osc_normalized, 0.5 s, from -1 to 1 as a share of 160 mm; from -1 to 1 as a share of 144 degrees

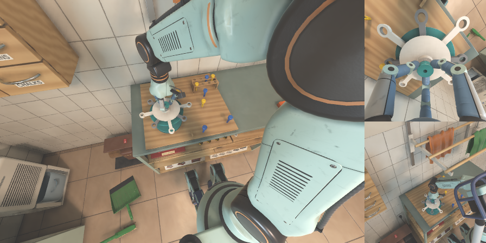R 400 184 161, 1 0 -100, -21 98 0, 29, tips 0 -22 146, 20 9 146, -19 13 147. Base. Camera 53 194 596, 48 -12 -87, -25 -97 0

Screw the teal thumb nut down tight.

[0.005, -0.001, -0.001, 0.002, 0.000, -0.437, 0.80, 0.000, 0.000, 0.000, 0.000, 0.000, 0.000, 0.000, 0.000, 0.000, 0.000, 0.000, 0.000]
